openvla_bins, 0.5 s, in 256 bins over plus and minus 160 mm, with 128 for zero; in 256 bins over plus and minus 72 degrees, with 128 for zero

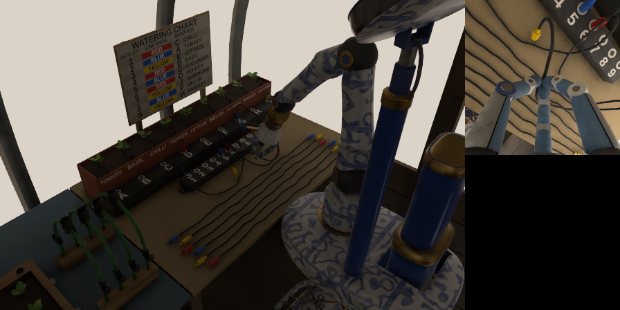R 91 -3 1506, -28 65 71, 46 -55 69, 1, tips 0 -10 148, 7 5 147, -4 6 147. Base. Camera 1037, -1 -79 -62

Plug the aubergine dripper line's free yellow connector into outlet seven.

92 125 120 126 113 112 0 128 128 128 128 128 128 128 128 128 128 128 128
